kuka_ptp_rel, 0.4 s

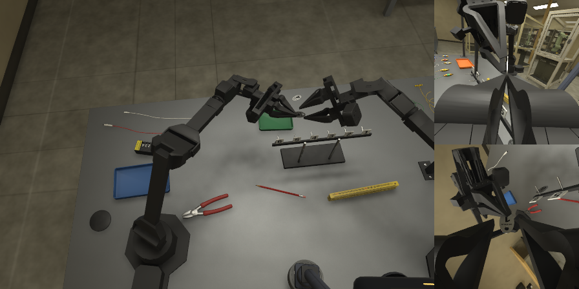R joints 40 31 53 56 66 -132, 415 35 291, -14 87 -47, -37 -48 -79, 34. L joints 26 33 69 86 91 86, 419 68 269, -47 -88 -7, -88 46 14, 0. Camera -143 178 1094, 47 11 -87, 11 -99 -7

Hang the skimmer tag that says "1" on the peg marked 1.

R: PTP_REL {A1 0.34, A2 1.51, A3 -1.86, A4 0.01, A5 0.60, A6 0.00}
R: GRIP(31.4)
L: GRIP(0.0)
